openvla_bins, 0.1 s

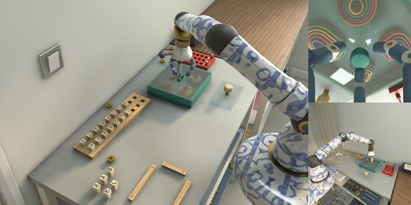R 115 -122 1399, 0 77 63, 24 -61 75, 46, tips 0 -31 146, 26 16 146, -28 16 146. Base. Camera 864, 2 -77 -64

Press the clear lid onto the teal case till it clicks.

128 124 125 128 128 128 85 128 128 128 128 128 128 128 128 128 128 128 128
